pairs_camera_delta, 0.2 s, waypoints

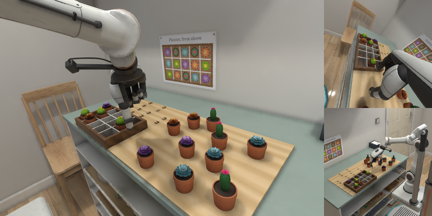R -112 32 596, 11 91 41, -24 -37 90, 48, tips 21 19 177, 21 114 178, 8 62 105, -14 58 91, -30 55 83. Base. Camera 375, -10 -92 -39

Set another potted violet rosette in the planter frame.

position x=+28 y=+20 z=-44 rotation rx=-2.3 ry=-6.9 rz=-2.4 thumb thumb_x=+0 thumb_y=+0 thumb_z=+0 index index_x=+0 index_y=+0 index_z=+0 middle middle_x=+0 middle_y=+0 middle_z=+0 ring ring_x=+0 ring_y=+0 ring_z=+2 little little_x=+0 little_y=+1 little_z=+1 | base forward=+0 left=+0 turn_left=+0.0
